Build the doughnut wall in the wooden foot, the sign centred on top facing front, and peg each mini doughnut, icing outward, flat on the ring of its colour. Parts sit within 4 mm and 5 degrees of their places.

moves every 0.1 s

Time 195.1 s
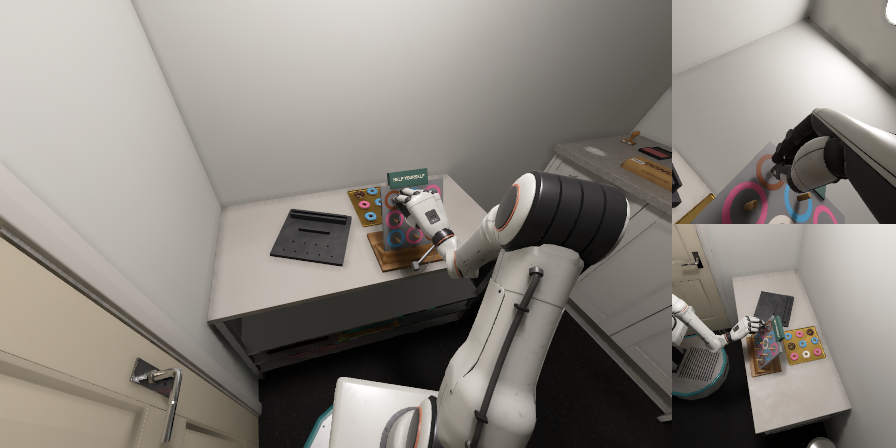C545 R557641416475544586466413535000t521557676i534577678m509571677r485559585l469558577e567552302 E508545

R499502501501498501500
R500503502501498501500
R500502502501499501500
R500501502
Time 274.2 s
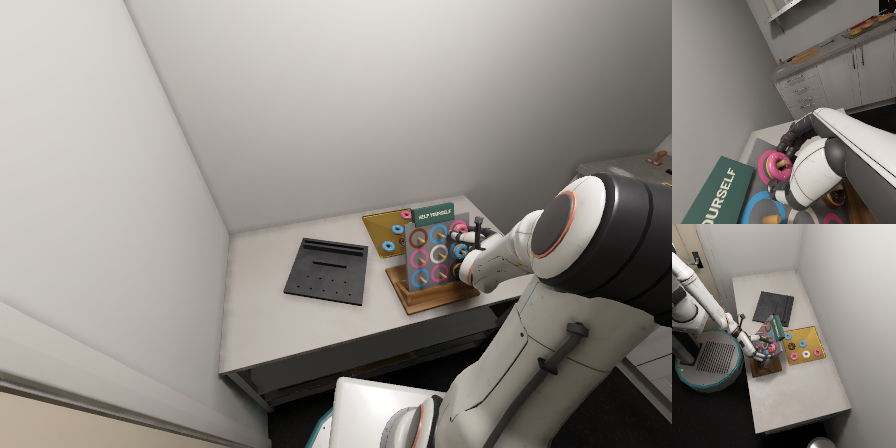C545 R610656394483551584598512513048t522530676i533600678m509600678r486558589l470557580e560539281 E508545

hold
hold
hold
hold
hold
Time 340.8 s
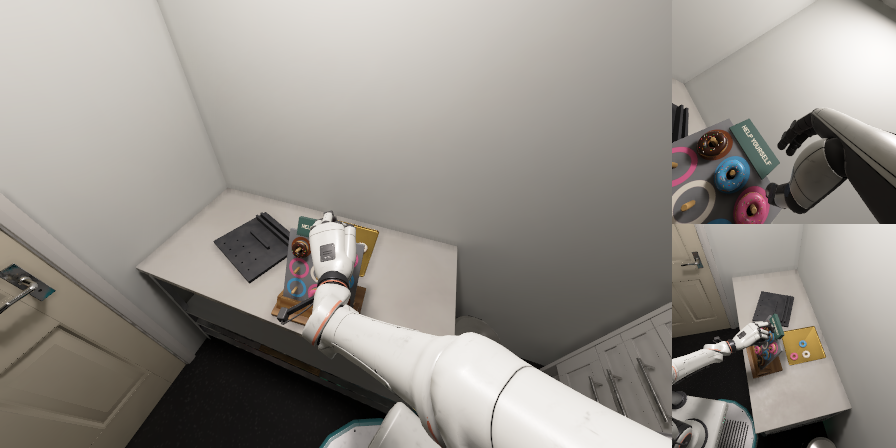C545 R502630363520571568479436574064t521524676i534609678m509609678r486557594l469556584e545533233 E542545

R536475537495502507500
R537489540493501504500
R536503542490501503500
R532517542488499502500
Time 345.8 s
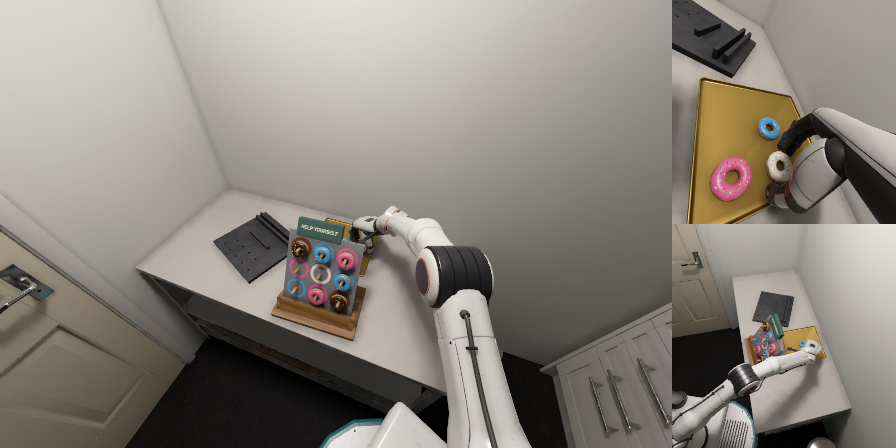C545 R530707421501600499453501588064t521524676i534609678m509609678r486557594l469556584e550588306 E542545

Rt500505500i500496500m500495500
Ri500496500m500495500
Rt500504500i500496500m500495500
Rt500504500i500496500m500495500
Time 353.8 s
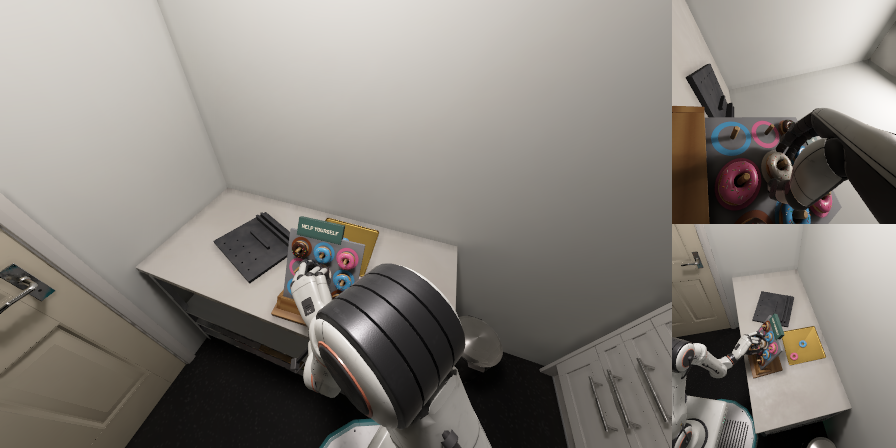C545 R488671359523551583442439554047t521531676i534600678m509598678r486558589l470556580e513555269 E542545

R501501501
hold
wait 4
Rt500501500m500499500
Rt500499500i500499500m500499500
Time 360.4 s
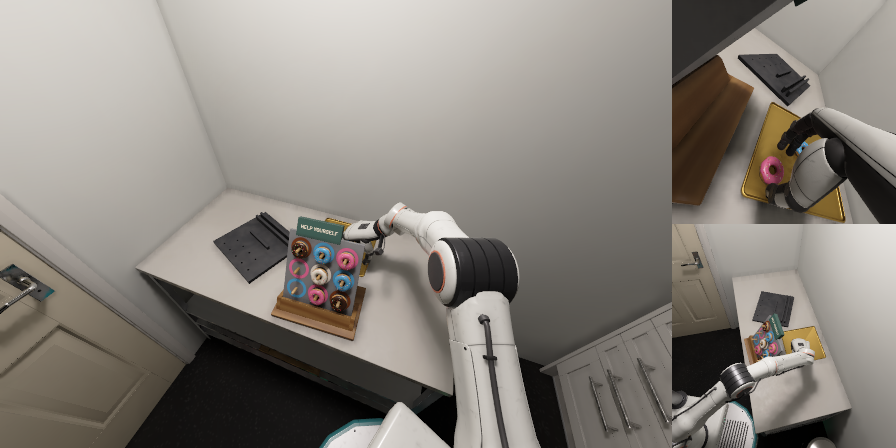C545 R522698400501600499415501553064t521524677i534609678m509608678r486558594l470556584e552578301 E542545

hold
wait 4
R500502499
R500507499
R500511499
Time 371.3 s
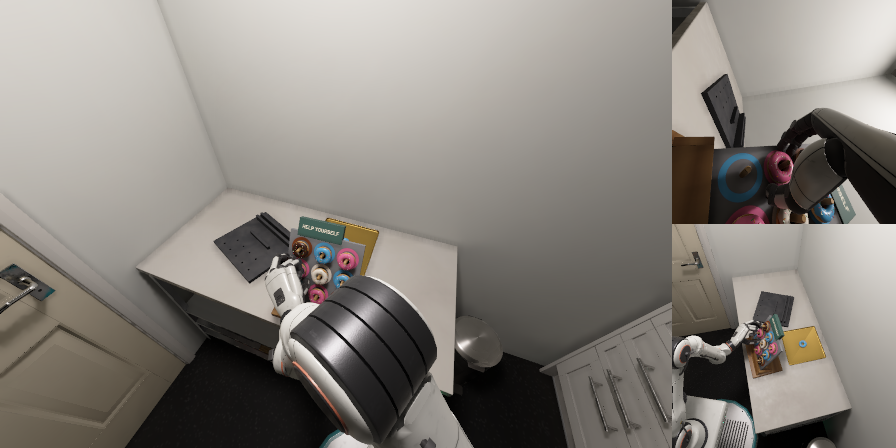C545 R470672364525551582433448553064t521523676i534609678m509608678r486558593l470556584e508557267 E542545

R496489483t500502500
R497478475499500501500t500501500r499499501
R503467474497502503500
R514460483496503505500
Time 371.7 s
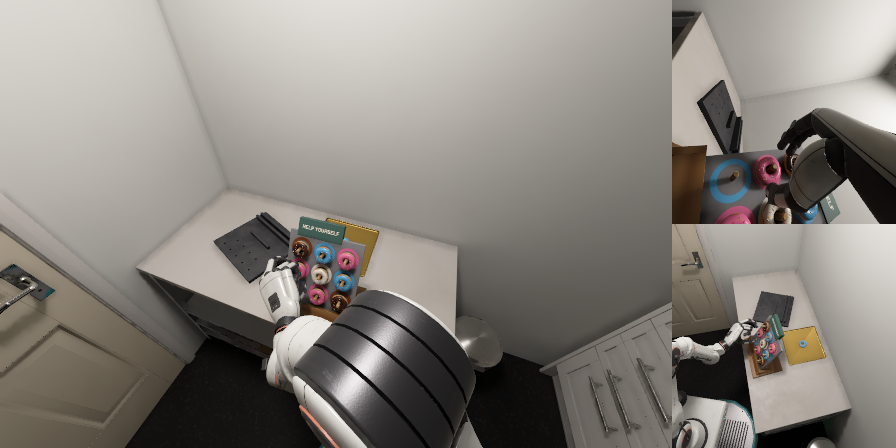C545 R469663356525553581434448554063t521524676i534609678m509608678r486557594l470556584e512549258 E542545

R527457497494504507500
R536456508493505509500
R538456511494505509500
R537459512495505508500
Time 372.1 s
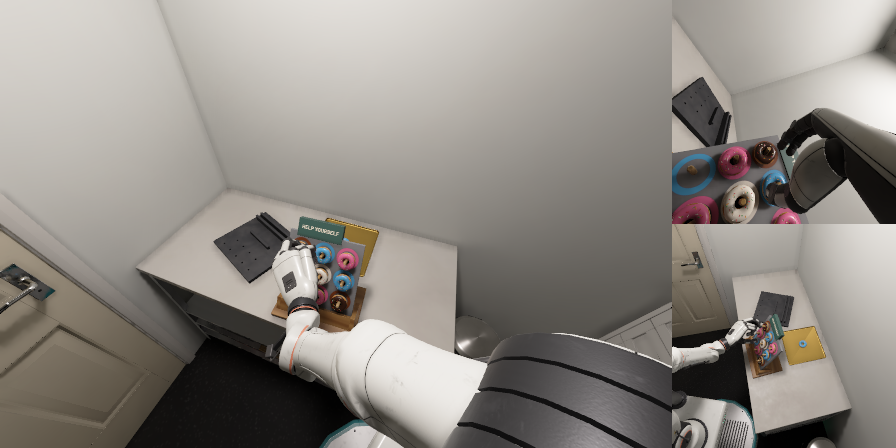C545 R482646357523563574444446563063t521524676i534609678m509608678r486557594l470556584e532537244 E542545

R538461515496505508500
R540465521495505508500
R541471525494506507500
R541477530494506506500
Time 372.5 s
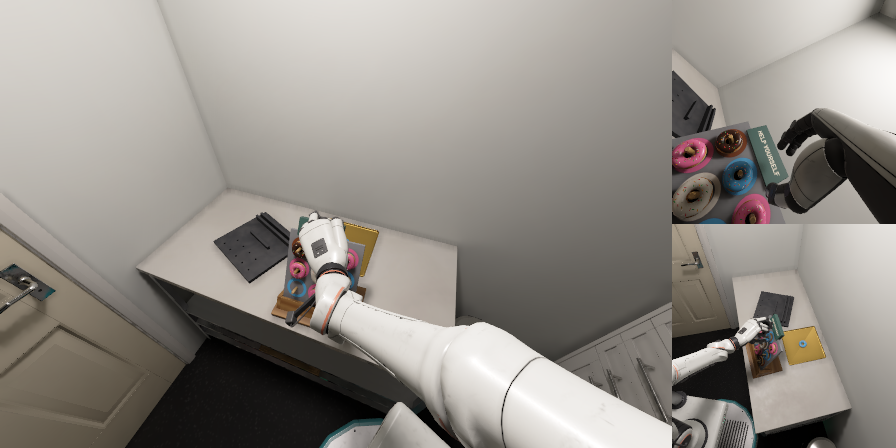C545 R498632365520571567455446571063t521524676i534609678m509608678r486557594l470556584e545533234 E542545

R540482534494505505500
R539488537493505504500
R539492540493504503500
R537498542493503502500
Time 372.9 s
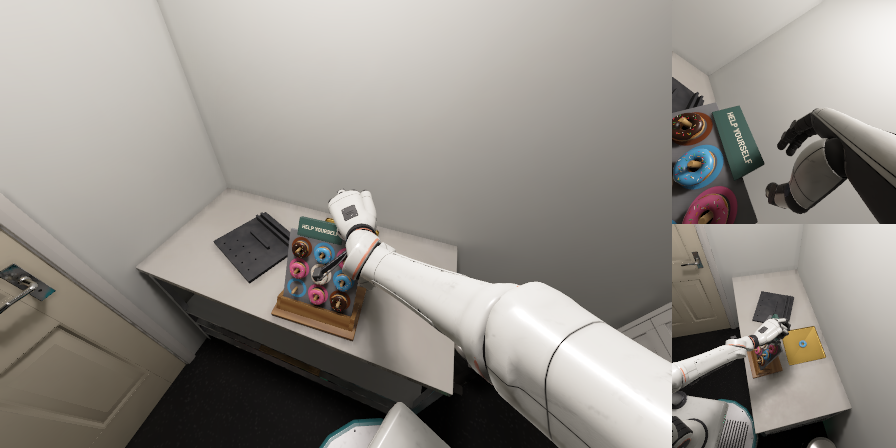C545 R515627380520580557464452580063t521524676i534609678m509608678r486557594l470556584e547533236 E542545

R535502543493503502500
R532507544492502502500
R529512544491500502500
R523519544490497503500
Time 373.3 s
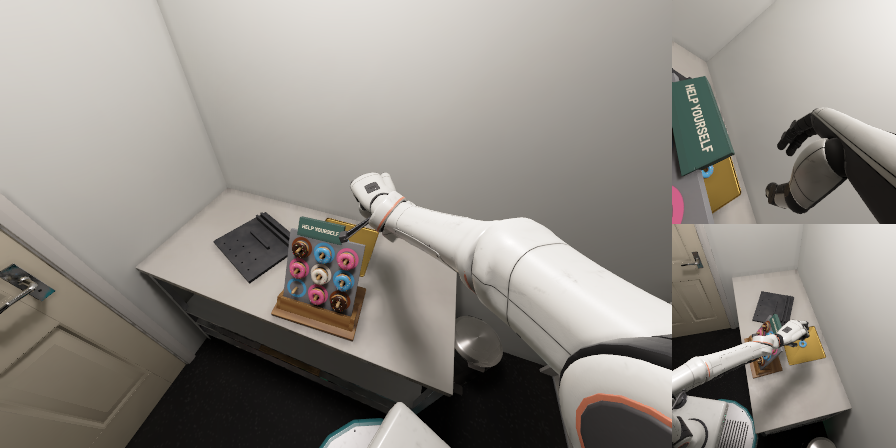C545 R529631398518588545467463587063t521524676i534609678m509608678r486557594l470556584e547537251 E542545

R515526544488495503500
R505532539487493502500
R495535534488491502500
R486540528489490503500
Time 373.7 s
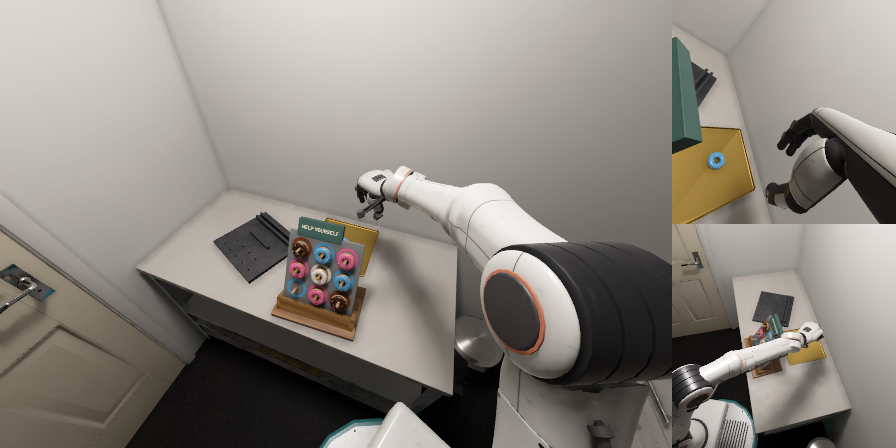C545 R532645414511596527459480589063t521524676i534609678m509608678r486557594l470556584e548548274 E542545

R481542522489490503500
R476544518490489502500
R474544515491489502500
R472545514492489503500
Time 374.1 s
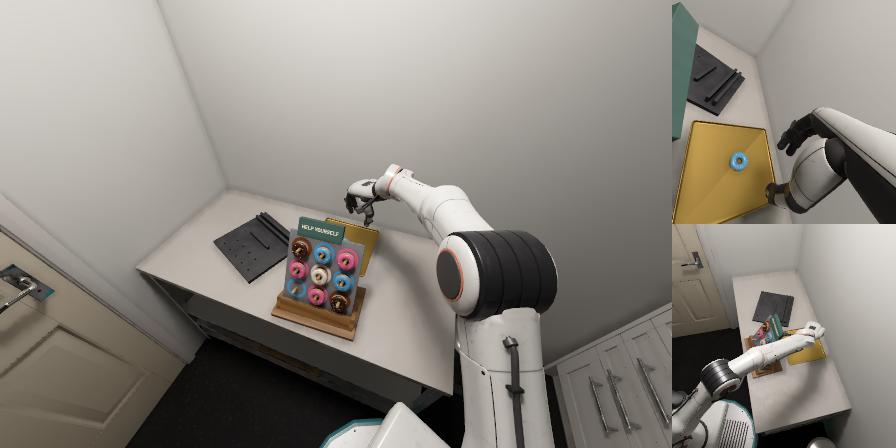C545 R524663422506599511446494584063t521524676i534609678m509608678r486557594l470556584e548565292 E542545

R472544513493490503500
R474545512494490502500
R476546510495491502500
R481543508497494502500
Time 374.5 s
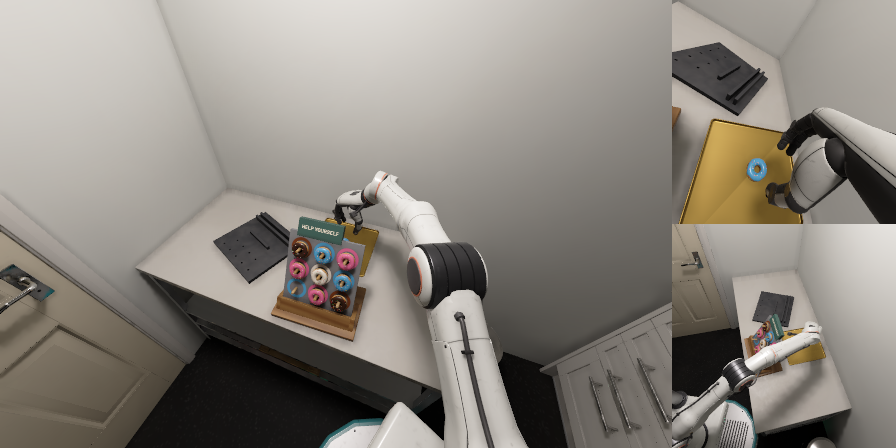C545 R514682426503600500434501575063t521524676i534609678m509608678r486557594l470556584e545587305 E542545

R487538504499496502500
R492530501
R496523500
R498516499
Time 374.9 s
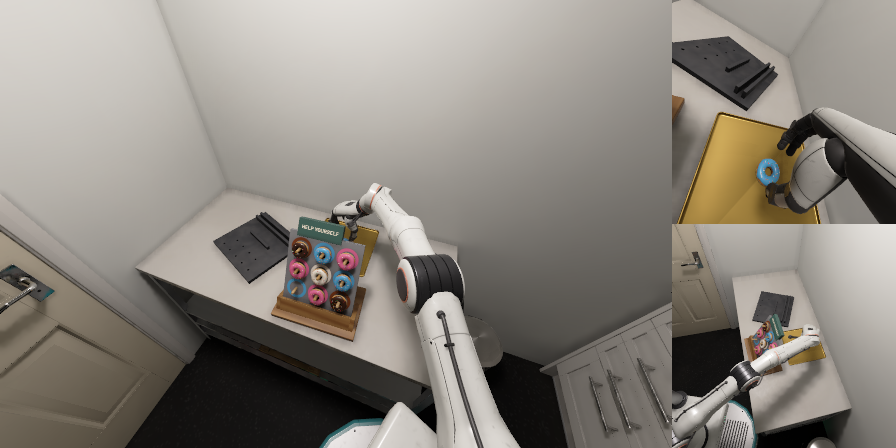C545 R511695428501600499432502573063t521524676i534609678m509608678r486557594l470556584e544599309 E542545

R499510499500500500500
R499506499
hold
hold
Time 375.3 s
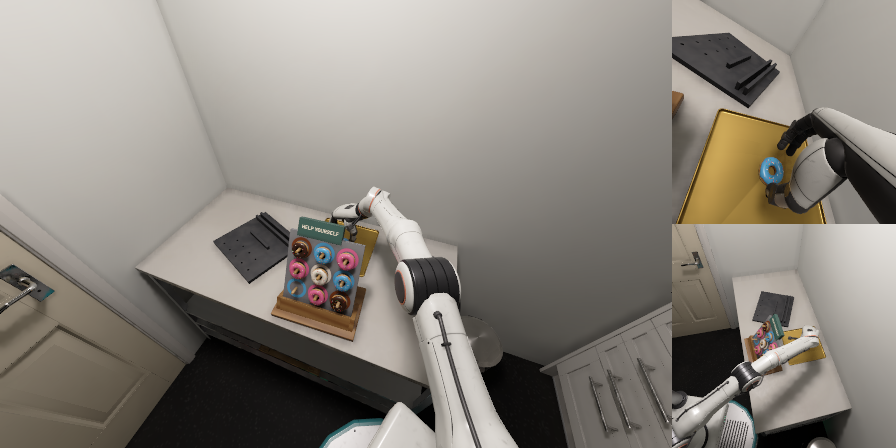C545 R511698428501600498432502573063t521524676i534609678m509608678r486557594l470556584e544602310 E542545

R500499498
hold
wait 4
R499498497
hold
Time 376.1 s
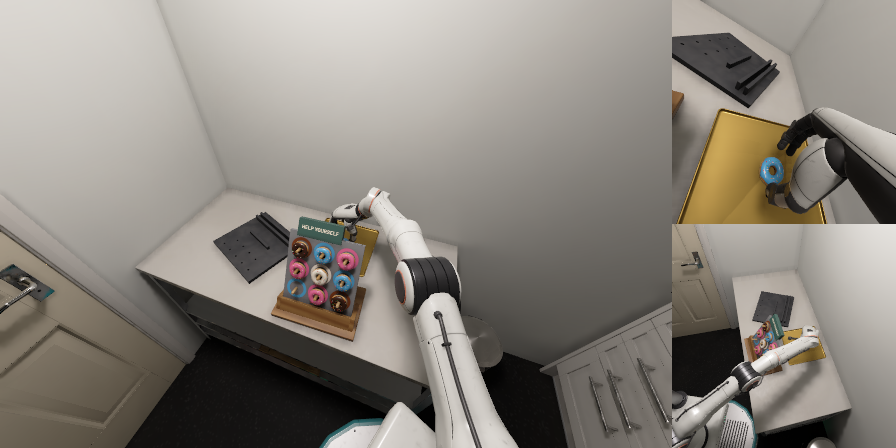C545 R510699428501600499432502573063t521524676i534609678m509608678r486557594l470556584e544601309 E542545

hold
hold
hold
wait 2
R501502500
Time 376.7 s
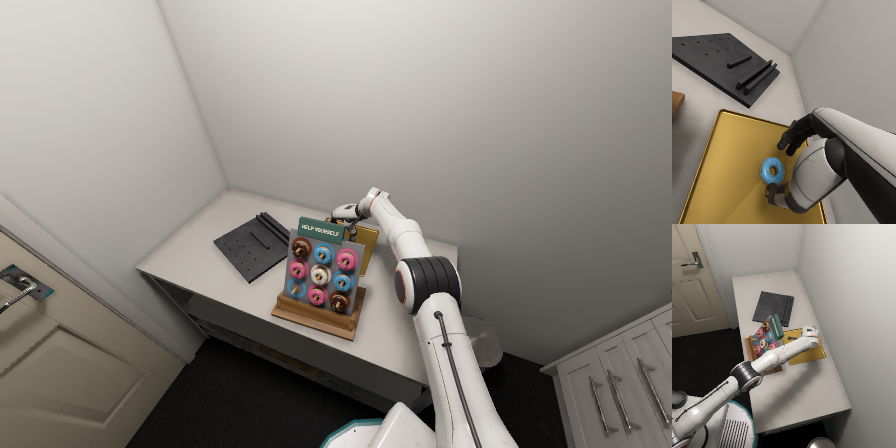C545 R510698428501600499432502573063t521524676i534609678m509608678r486557594l470556584e544601309 E542545

R501507500
R501511499
R501513499
R500511499
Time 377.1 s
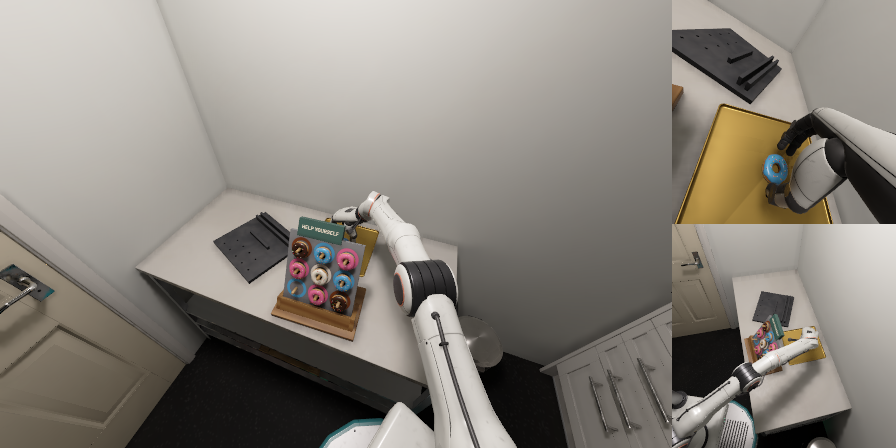C545 R511704428501600498431502573063t521524676i534609678m509608678r486557594l470556584e544605310 E542545

R500511498
R500507499
R500504499
hold
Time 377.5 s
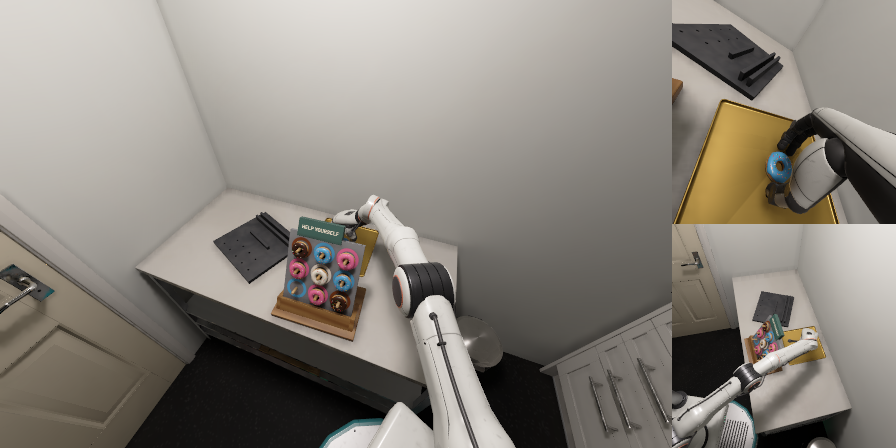C545 R511707428501600498432502573063t521524676i534609678m509608678r486557594l470556584e544608311 E542545

hold
hold
R500499498t500502500i500497500m500497500
R500500498t500505500i500495500m500495500
Ri500495500
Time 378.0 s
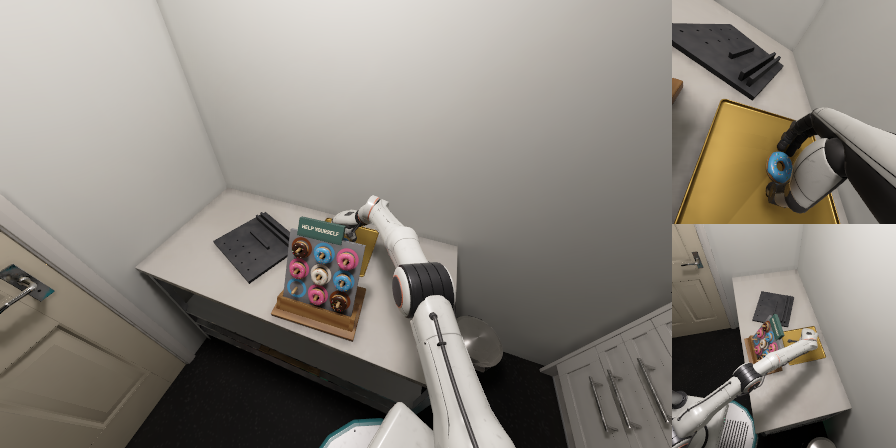C545 R511707428501600499432502573058t522526676i534606678m509606678r486557594l470556584e544607311 E542545

Rt500504500i500495500m500495500
Rt500504500i500495500m500495500
Rt500499500i500495500m500495500
Rt500501500i499500500m500499500r500500499
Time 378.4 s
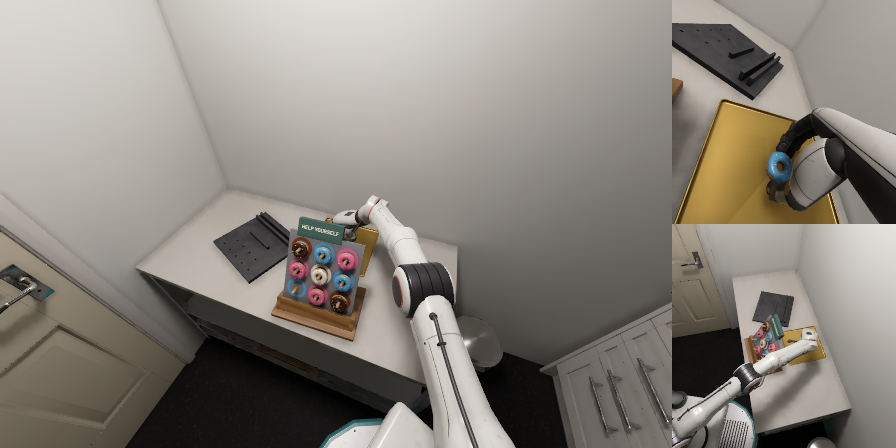C545 R510707428501600499432502573051t522528677i534601678m509601678r486557594l470556584e544608311 E542545

Rt500503500r500501497l500500498
Rt500505500i499500500l500500497
Ri500499500m500499500r500501497
R500497499r500501497l501500498
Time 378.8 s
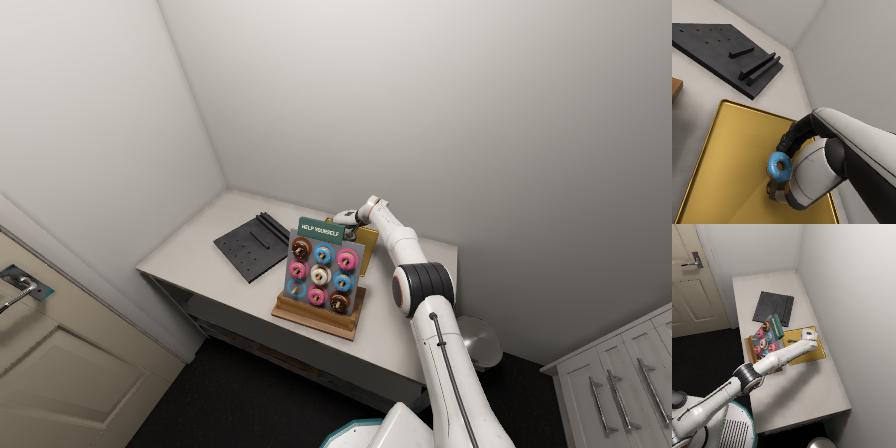C545 R511707428501600499432502573051t522529677i533602678m509602678r486557591l469556582e544608311 E542545

R500485499
R501469499501500500500
R502453501503502500500
R504446503504504500500
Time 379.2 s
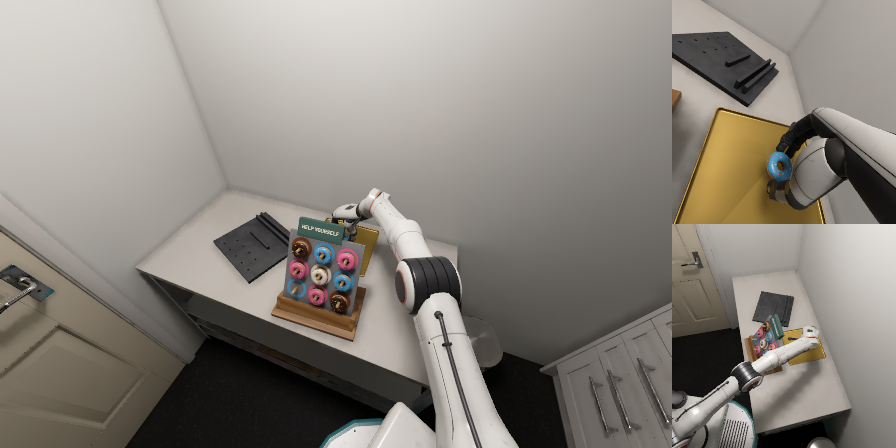C545 R511696429501600501432500574050t522530677i533601678m509601678r486558589l470556581e544599309 E542545

R506444506506505500500
R509444509509507500500
R510445510511508500500
R510446510512509501500
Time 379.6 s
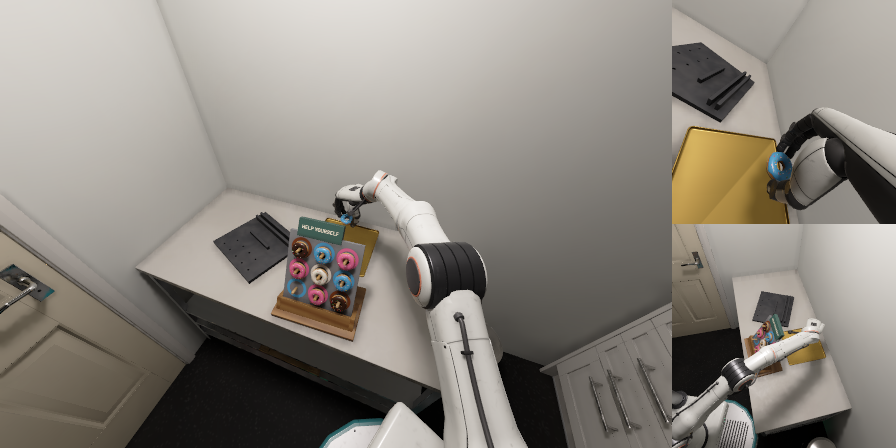C545 R514673434501599513440490579050t522530677i533601678m509601678r486558589l470556581e545582303 E542545

R510446510512509501500
R510446508512509500500t500503499i500497500m500497499
R509446502513510500500
R508445495513510501500
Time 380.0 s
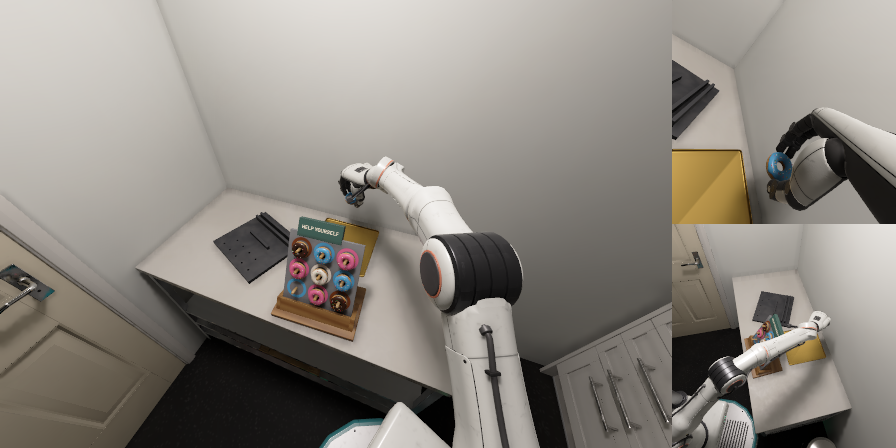C545 R519650439503595531452474584049t522530677i534600678m509600678r486558589l470556581e545567293 E542545

R508447484512510501500
R507451475511511500500
R504457464510510500500
R502463456509509500500
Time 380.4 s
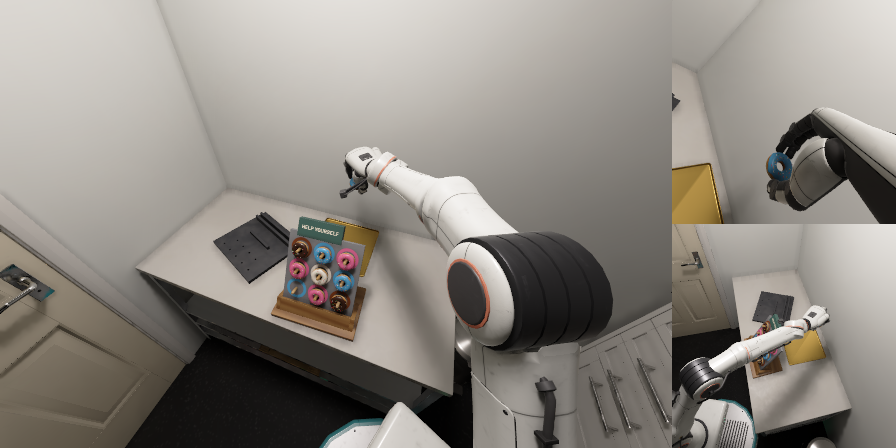C545 R521627430508588547466458584049t521530676i534600678m509600678r486558589l470556581e545550276 E542545

R503473450507507500500
R503481447506506499500
R501487444505506499500
R498492444504505499500
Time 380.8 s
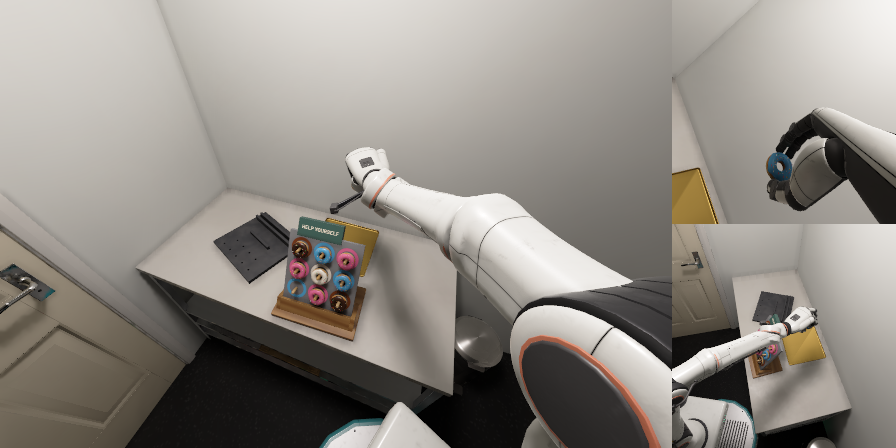C545 R521616410512582556475448581048t522530676i534600678m509600678r486558589l470556581e545538254 E542545

R495496444504504499500
R491501445504503498500
R485508446504502498500
R480514449503501497500
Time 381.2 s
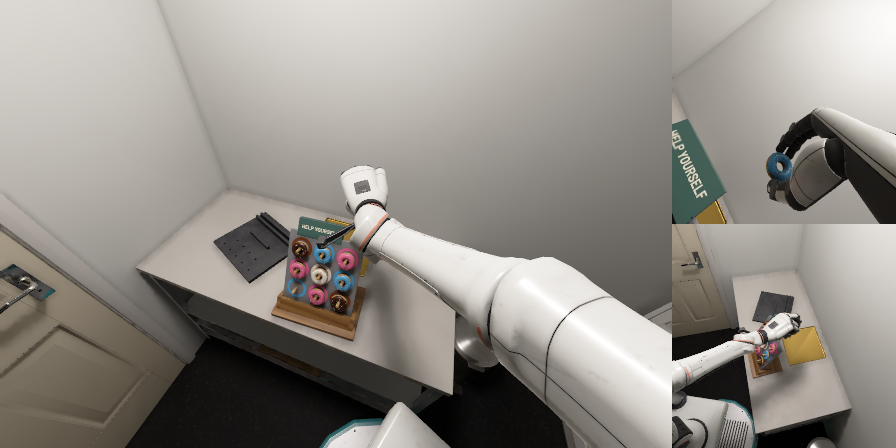C545 R517615387516576563478441578048t522530676i534600678m509600678r486558589l470556581e547533236 E542545

R476520453502500496500
R473525457502499496500
R470531462501497495500
R468534466500496494500
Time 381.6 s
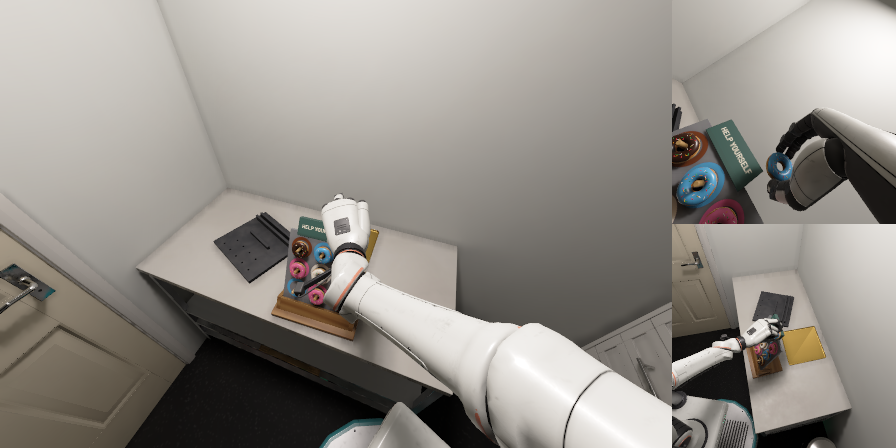C545 R506624368520572567473438574048t522530676i534600678m509600678r486558589l470556581e547533231 E542545

R467537470500496493500
R466539473500495493500
R466540477500495492500
R465541478500494491500
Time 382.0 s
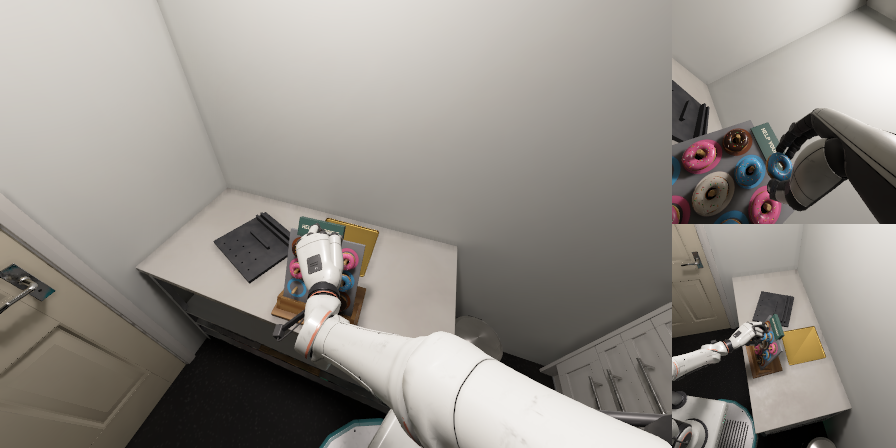C545 R492640357523568570462440571048t522530676i534600678m509600678r486558589l470556581e538535239 E542545

R465542478501494491500
R466541479502494491500
R466541478502493491500
R467540478503493491500
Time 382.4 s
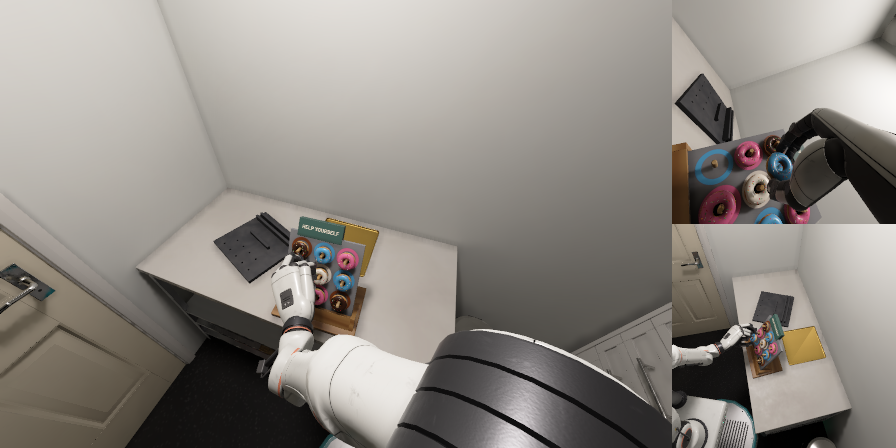C545 R478657348526562574448444565048t522530676i534600678m509600678r486558589l470556581e521542249 E542545

R468540478504493491500
R469540481504492491500
R477537490504493493500
R486533500503495495500
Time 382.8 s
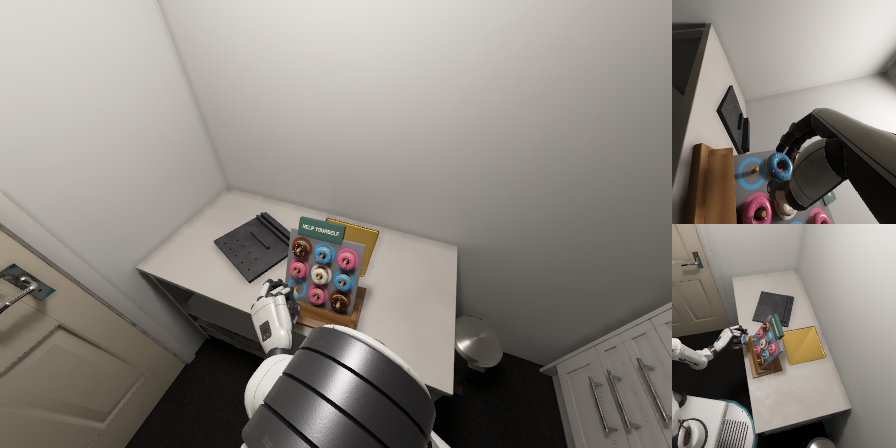C545 R465673341526553581435448556048t522530676i534600678m509600678r486558589l470556581e502555255 E542545

R495523508502497497500
R501514512
R504508511
R504504509
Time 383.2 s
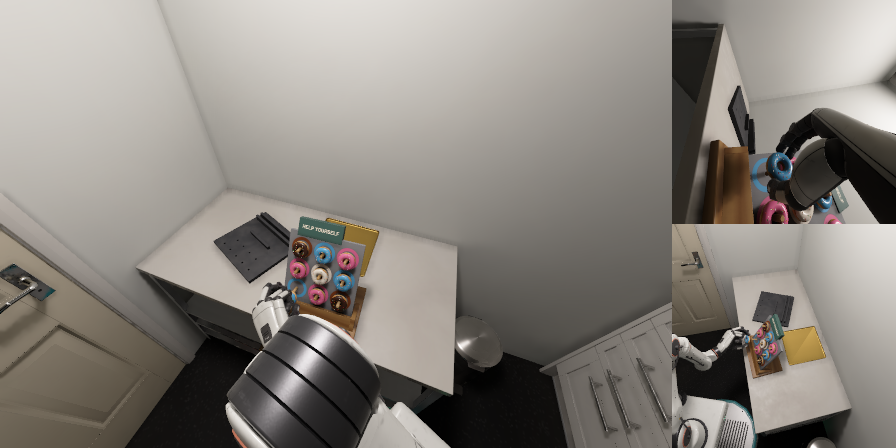C545 R464681345526551582432449553048t522530676i534600678m509600678r486558589l470556581e496562260 E542545

R503501504
hold
hold
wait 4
R501500501
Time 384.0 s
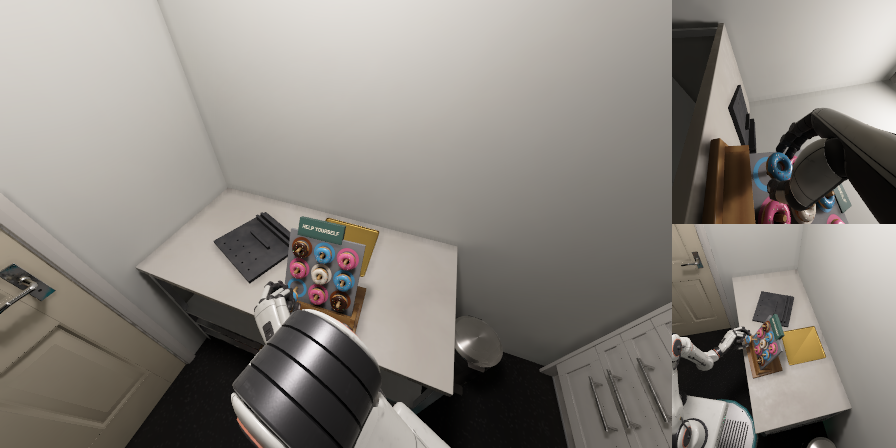C545 R464682346525551582432449553048t522530676i534600678m509600678r486558589l470556581e497562261 E542545

hold
hold
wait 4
R502500502500499500500
R503501505500499501500
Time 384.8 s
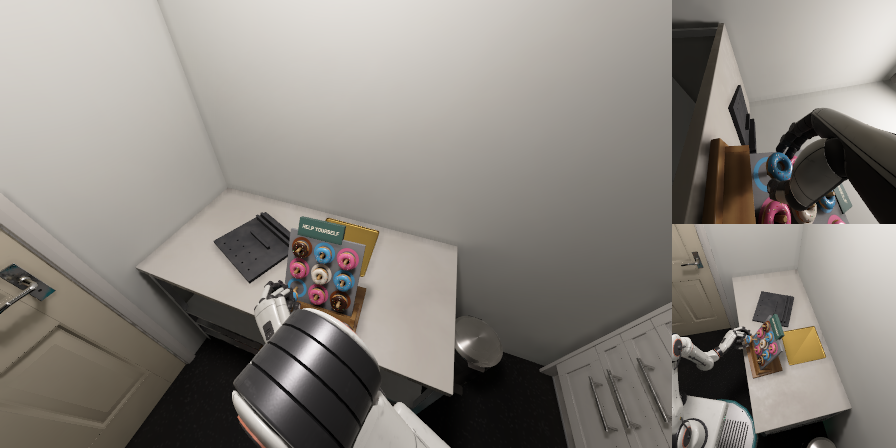C545 R464682347525551582432449552048t522530676i534599678m509600678r486558589l470556581e497562262 E542545

R504503508
R504505509
R505506511
R505506511
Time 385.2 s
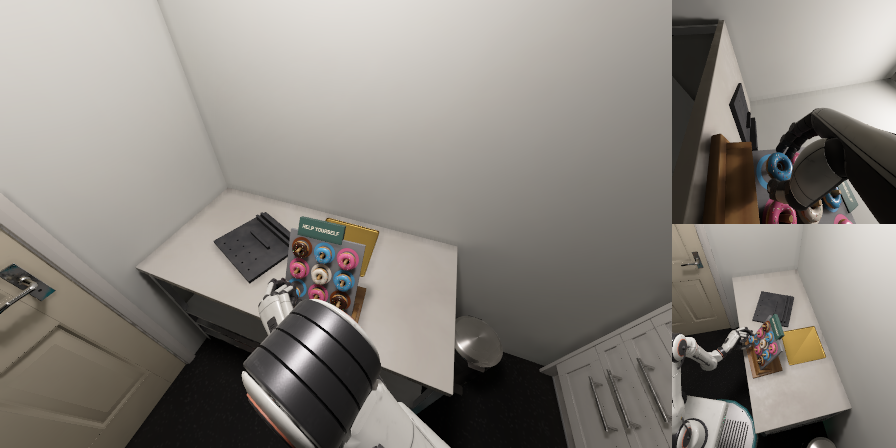C545 R466684351525551582432448552048t522530676i534599678m509600678r486558589l470556581e497564265 E542545

R504506510
R504506509
R503504507
R503503504
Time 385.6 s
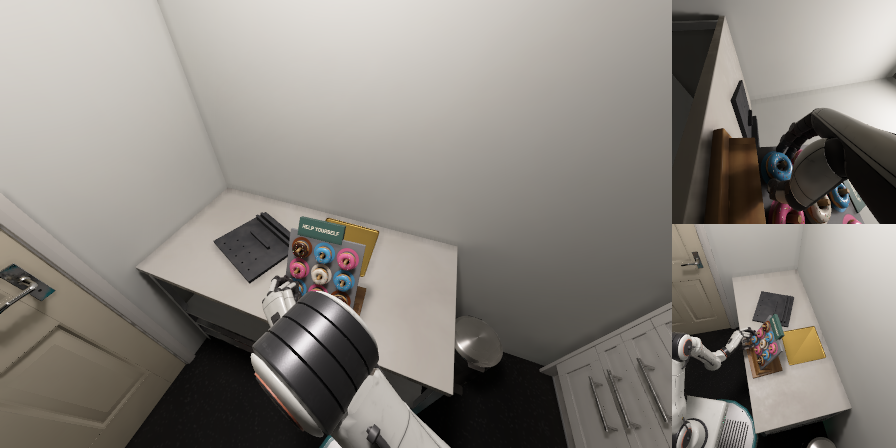C545 R467687355524551582432448552048t522530676i534599678m509600678r486558589l470556581e497567269 E542545

R502502502
hold
R501500500
hold
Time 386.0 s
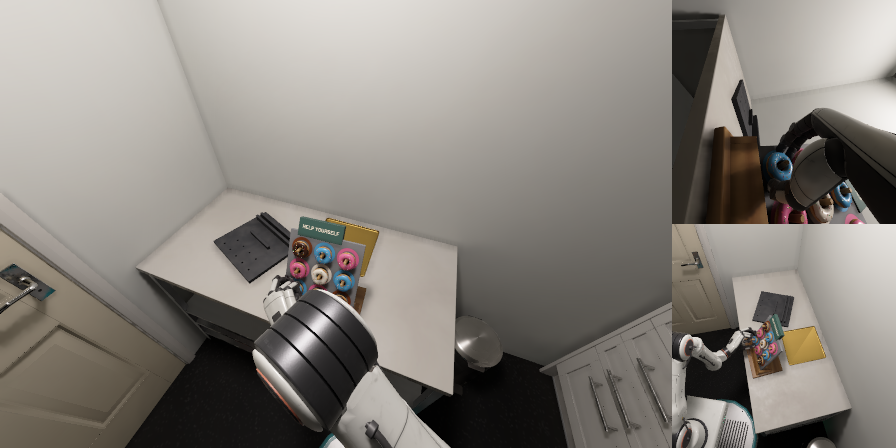C545 R467688355524551582432448552047t521531676i534600678m509600678r486558589l470556581e497568270 E542545

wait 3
Rt500501500i500499500m500499500
Rt500499500i500499500m500499500
Ri500501500m500501500
Rt500498500i500502500m500502500
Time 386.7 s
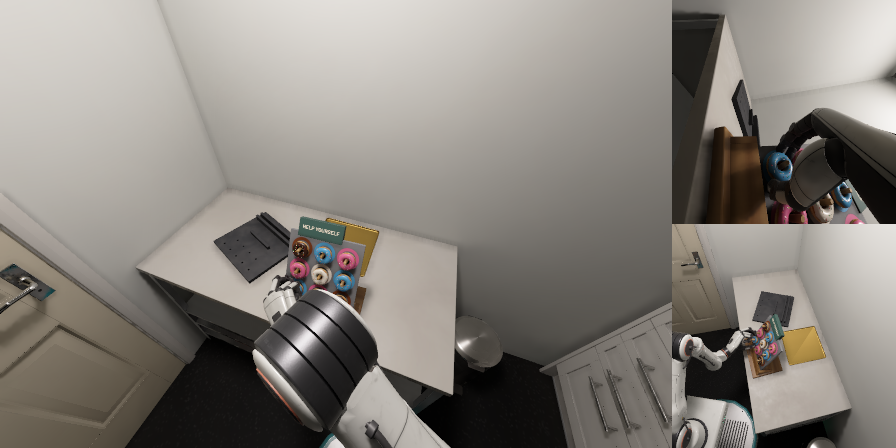C545 R467688355524552582432448552049t521530676i534600678m509600678r486558589l470556581e497568270 E542545

Rt500497500i500503500m500503500
Rt500496500i500503500m500503500
Rt500492500i500508500m500507500r500500502l500500502
Rt500492501i500506500r500500503
